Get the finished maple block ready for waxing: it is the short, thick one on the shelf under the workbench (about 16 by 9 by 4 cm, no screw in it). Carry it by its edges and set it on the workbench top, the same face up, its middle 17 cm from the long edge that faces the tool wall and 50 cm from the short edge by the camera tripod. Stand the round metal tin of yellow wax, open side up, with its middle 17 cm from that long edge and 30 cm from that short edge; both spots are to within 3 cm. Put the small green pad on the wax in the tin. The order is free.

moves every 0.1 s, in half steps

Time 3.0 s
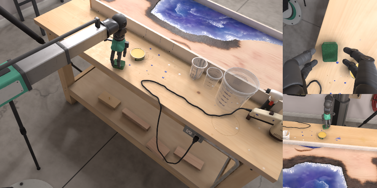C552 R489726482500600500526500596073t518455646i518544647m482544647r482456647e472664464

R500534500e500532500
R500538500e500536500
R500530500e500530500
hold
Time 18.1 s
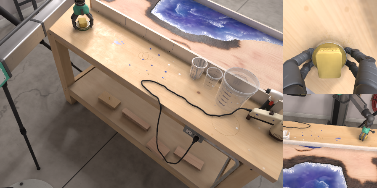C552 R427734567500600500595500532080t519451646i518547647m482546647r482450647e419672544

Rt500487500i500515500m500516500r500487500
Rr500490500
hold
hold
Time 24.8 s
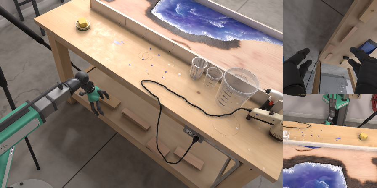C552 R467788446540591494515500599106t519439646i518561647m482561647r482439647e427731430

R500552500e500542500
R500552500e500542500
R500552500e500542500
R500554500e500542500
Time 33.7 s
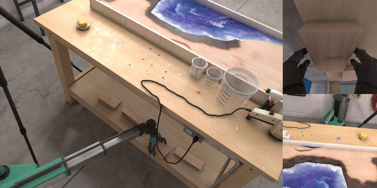C552 R566895430531591472567500574117t519434647i518566647m482566647r482434647e526839435

Rt500508500i500489500m500489500r500511500
Rt500504500i500489500m500488500r500511500
Rt500504500i500488500m500488500r500511500
Rt500505500i500501500m500496500r500511500
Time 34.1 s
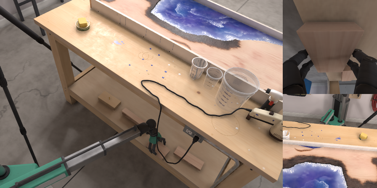C552 R567895430531591472567500574090t519446647i518552647m482551647r482448647e526839435

Rt500507500i500503500m500503500r500499500
Rt500508500m500503500
Rt500499500i500499500m500498500r500501500
Rt500508500i500479500m500477499r500520499
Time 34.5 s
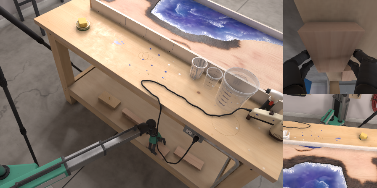C552 R566895430531591472567500574088t519451647i518555647m482554647r482448647e526839435

Rt500520498i500460495m500459494r500538494
Rt500531496i500451490m500450489r500548489
Ri500455491
Rm500454490
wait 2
R500498500
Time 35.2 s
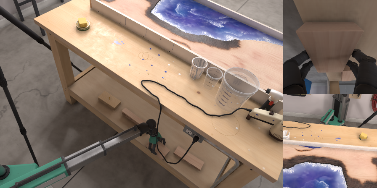C552 R567895430531591472567500574084t519451647i518550647m482549647r482450647e526839435

R500488500e500488500
R500470500e500472500
R500456500e500460502
R500448500e498456504
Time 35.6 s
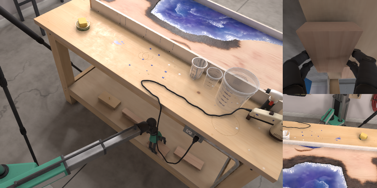C552 R567891430531591472567500574084t519450647i518550647m482549647r482450647e526834435

R500450500e498456504
R500462500e500464500
R500480500
hold
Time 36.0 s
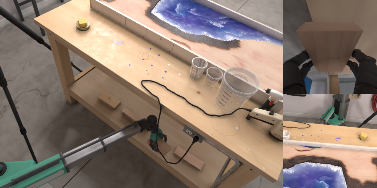C552 R567882430531591472567500574084t519450647i518550647m482549647r482450647e526826435

hold
hold
hold
R470498501
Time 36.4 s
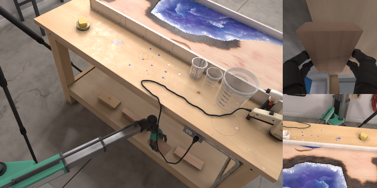C552 R566882430531591472567500574084t519451647i518550647m482549647r482450647e526826435

R438498499
R414498499500498500500
R403500500
R400500499500496500500
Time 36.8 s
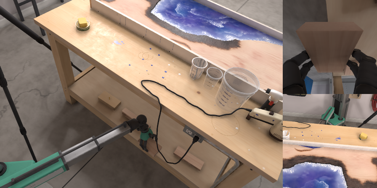C552 R547882430532591472566500575084t519451647i518550647m482549647r482450647e509826433

R400500499
R400500499500496500500
R402500498
R400500499500498502500
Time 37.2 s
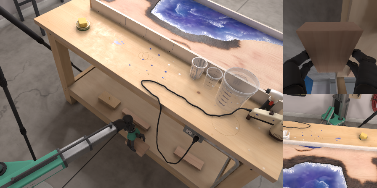C552 R524882429533591473564500577084t519451647i518550647m482549647r482450647e487826431

R400500499500496502500
R400500499
R402500498500498500500
R407500500
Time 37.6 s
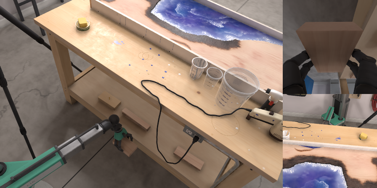C552 R502882429533590474562500578084t519451647i518550647m482549647r482450647e465826429

R416500499
R434500499
R454500499
R478500500
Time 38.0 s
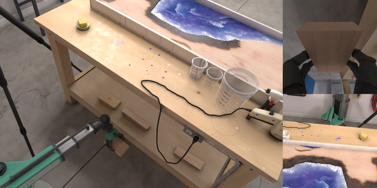C552 R489882428533590474562500578084t519451647i518550647m482549647r482450647e451826427

hold
hold
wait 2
R500498500
R500494500
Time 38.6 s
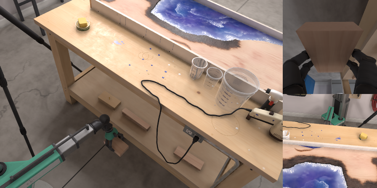C552 R489882428533591474562500578084t519451647i518550647m482549647r482450647e451826427

R500488500
R500480500e498482500
R500474500e498476500
R498468500e498470500
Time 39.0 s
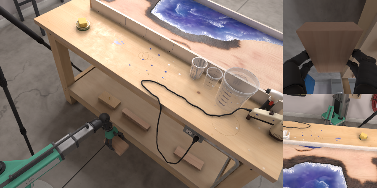C552 R489878428533591474562500578084t519451647i518550647m482549647r482450647e451822427

R498462502e498464500
R500454502e498460502
R500450500e498458502
R500444500e494456501
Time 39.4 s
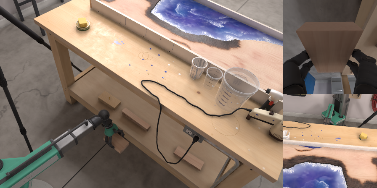C552 R489867428534590473562500578084t519451647i518550647m482549647r482450647e451813428

R500444500e496458504
R500446500e498458502
R500446500e498458500
R500444500e498458502
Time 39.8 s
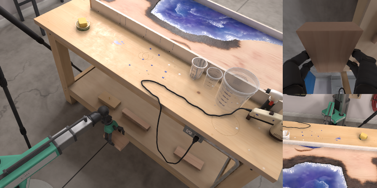C552 R489857429535590472562500578084t519451647i518550647m482549647r482450647e450803428

R500446500e498458500
R498446500e498458500
R500446500e498458500
R500446500e500458500
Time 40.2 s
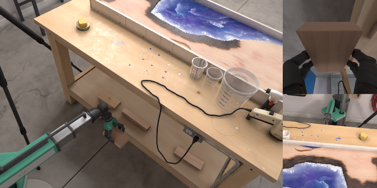C552 R489847429535590472562500578084t519451647i518550647m482549647r482450647e450793428

R500446500e498458500
R500446500e498458500
R500446500e498458500
R500444500e498458500
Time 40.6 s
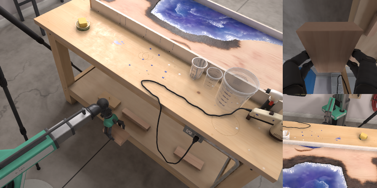C552 R489837428535590472562500578084t519451647i518550647m482549647r482450647e450783428

R498444500e496458502
R498448500e498458500
R500446500e500458500
R500446500e500458502
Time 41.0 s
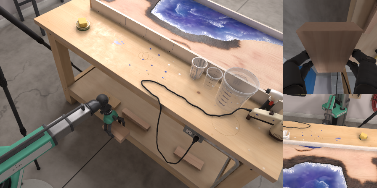C552 R489828428534590472562500578084t519451647i518550647m482549647r482450647e450773428

R500444500e498458502
R500444500e498458502
R500446502e498458500
R500446500e498458500
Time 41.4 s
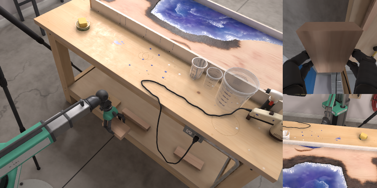C552 R489817429535590472562500578084t519451647i518550647m482549647r482450647e450763428

R500446500e498458500
R500444500e498458500
R500446500e498458500
R498446500e498458500
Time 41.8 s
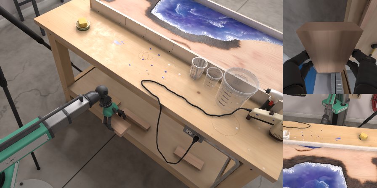C552 R489808429535590472562500578084t519451647i518550647m482549647r482450647e450753428

R498446500e498458500
R500448500e500458500
R500448500e500458500
R500446500e498458500
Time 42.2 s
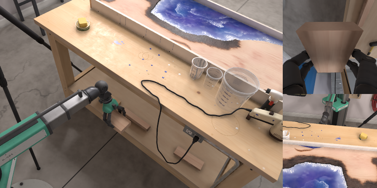C552 R489797428534590473562500578084t519451647i518550647m482549647r482450647e450743428

R500446500e498458502
R500446500e498458500
R500450500e500458498
R500456500e502458496
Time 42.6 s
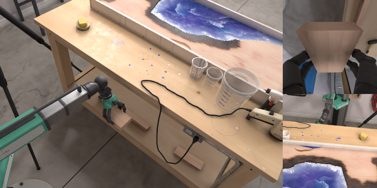C552 R489788428534590473562500578084t519451647i518550647m482549647r482450647e450733428

R500464500e502464496
R498474500e500476498
R498484500e500486500
R500492500
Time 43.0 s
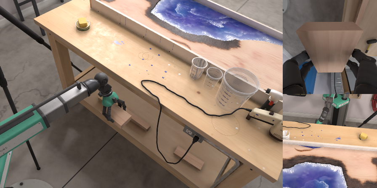C552 R489782428533591474562500578084t519451647i518550647m482549647r482450647e451727427

hold
hold
hold
R500496500
R498488500e498490500
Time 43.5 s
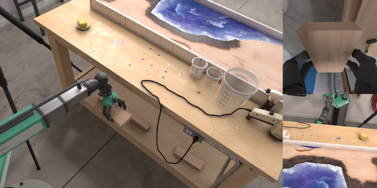C552 R489782428533591474562500578084t519451647i518550647m482549647r482450647e451726427

R498478500e498480500
R500466500e498470500
R500458502e500460502
R500450500e496458502
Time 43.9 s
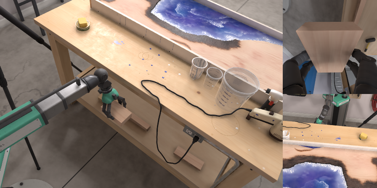C552 R489775429533591474562500578084t519451647i518550647m482549647r482450647e451719427

R500442500e494456503
R500444500e494458503
R498444500e496458502
R498446500e498458500
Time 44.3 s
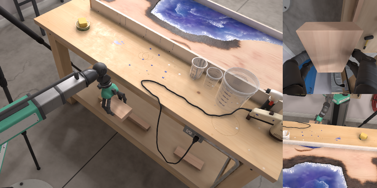C552 R489765428535590472562500578084t519451647i518550647m482549647r482450647e450709428

R500444500e498458502
R500446500e498458500
R500446500e498458500
R500446500e500458500
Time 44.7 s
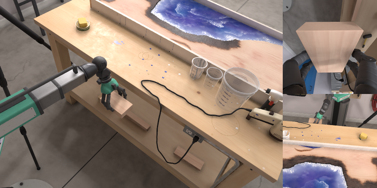C552 R489753428535590472562500578084t519451647i518550647m482549647r482450647e450699428

R500448500e500458500
R500446500e498458500
R500446500e498458500
R498446500e498458500
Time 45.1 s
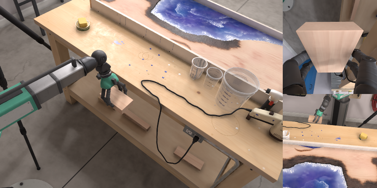C552 R489745428534590472562500578084t519451647i518550647m482549647r482450647e450689428

R498444500e498458502
R500444500e498458502
R500448500e500458500
R500448500e500458500
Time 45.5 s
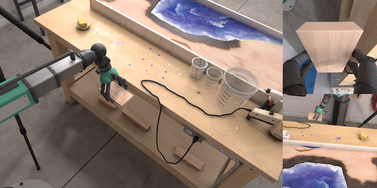C552 R489733428534590473562500578084t519451647i518550647m482549647r482450647e450679428

R500452500e502458498
R500462500e504460496
R500474500e502474496
hold
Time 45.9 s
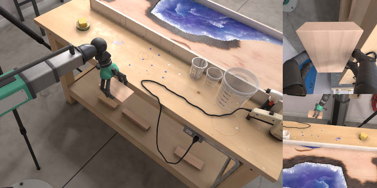C552 R489726428533591474562500578084t519451647i518550647m482549647r482450647e451671427

hold
R493500529
R485500561
R483500585
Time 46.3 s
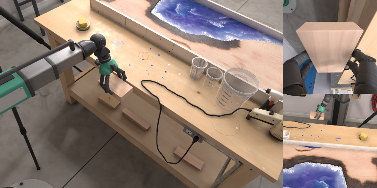C552 R487727437533591474562500578084t519450647i518550647m482549647r482450647e450671433

R482500593
R480498596
R479500598
R480500596
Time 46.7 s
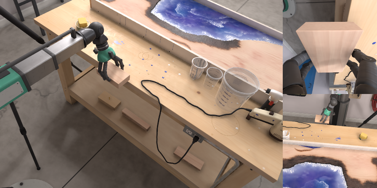C552 R483726459533590473562500578084t519451647i518550647m482549647r482450647e447671453

R482500597
R482500597
R480500596
R479500598
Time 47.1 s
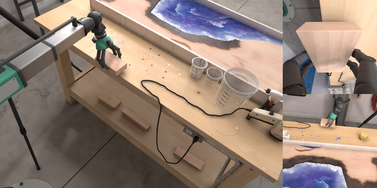C552 R479726478533590473562500578084t519451647i518550647m482549647r482450647e445671473

R480500596
R480500596
R480500596
R481500599
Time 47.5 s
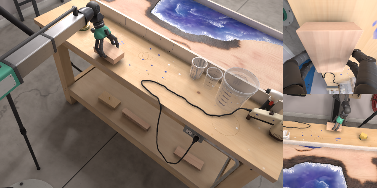C552 R474727502533591473562500578084t519451647i518550647m482549647r482450647e442671494

R482500597
R482500597
R480498596
R480500590
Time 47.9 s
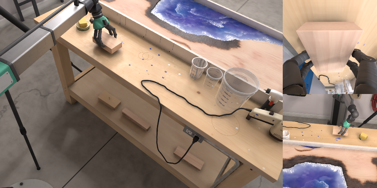C552 R469726524533591473562500578084t519451647i518550647m482549647r482450647e439671515

R483500581
R487500563
R491498543
R494498521
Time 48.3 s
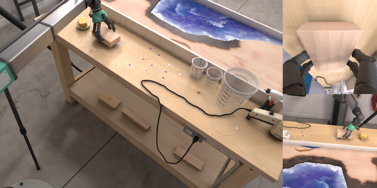C552 R467726536533591473562500578084t519451647i518550647m482549647r482450647e436671529

hold
hold
hold
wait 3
R502500498
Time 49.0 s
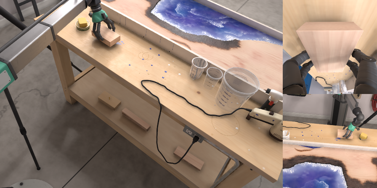C552 R467726537533591474562500578084t519451647i518550647m482549647r482450647e436671530

hold
R500500500
hold
hold
R500504500e498506500
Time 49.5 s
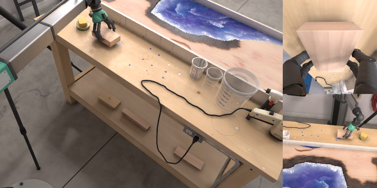C552 R467726537533591474562500578084t519451647i518550647m482549647r482450647e437671530

R498516500e498518500
R498528500e498530500
R500530500e498532500
R500518500e500520498
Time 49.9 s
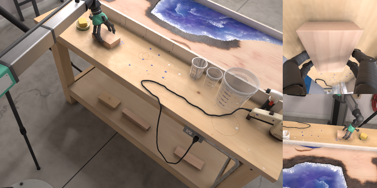C552 R467732537533591474562500578084t519451647i518550647m482549647r482450647e436676530

Re500506498
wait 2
Rt499529496i501458492m501455491r501546490
R500502500t500514500i500479499m500478499r500523499
Rt501500500i500500501m500500501r500500501
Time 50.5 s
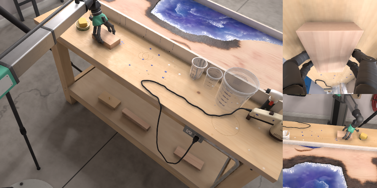C552 R467732536533591474562500578084t518450647i518550647m482550647r482450647e436676530

Rt500498500i500502500m500501500r500498500
Rt500497500i500502500m500502500r500497500
Rt500497500i500503500m500503500r500497500
Rt500491500i500508500m500508500r500492500
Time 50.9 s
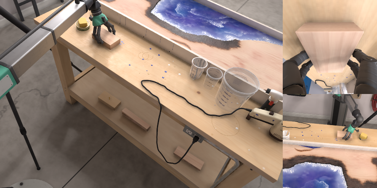C552 R467732537533591474562500578090t519447647i518553647m482552647r482446647e436677530

Rt500493500r500493500
Ri500504500r500496500
hold
hold
hold
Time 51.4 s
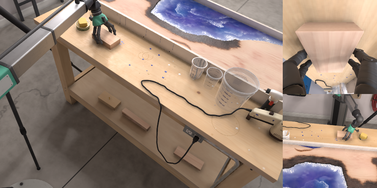C552 R467732537533591474562500578103t519440647i518559647m482559647r482440647e436677530

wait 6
R500498500
R500490500e500490500
R500474500e500474500
R500458500e498462502
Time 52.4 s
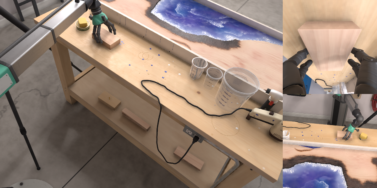C552 R467730537533591474562500578103t519440647i518559647m482559647r482440647e436674530

R500446500e496456504
R500444500e496456504
R500446500e496458502
R500448500e498458500
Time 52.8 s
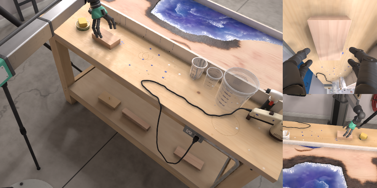C552 R467719537534590473562500578103t519440647i518559647m482559647r482440647e436664530

R500454500e502458498
R500466500e505462494
hold
hold
